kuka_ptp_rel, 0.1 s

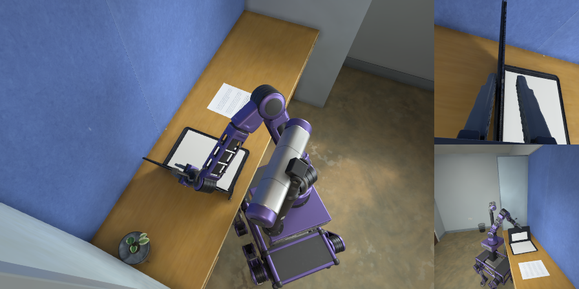R joints -18 30 74 128 -97 65 -80, 242 445 986, 67 37 -64, 66 -69 30, 27. Torso joints 61. Camera -310 402 2100, 47 -13 -87, -33 -94 -4

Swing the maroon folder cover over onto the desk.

PTP_REL {A1 -6.62, A2 3.05, A3 -3.15, A4 -2.25, A5 -0.01, A6 4.28, A7 0.76}
GRIP(34.5)
SET_torso({t1 -1.4})
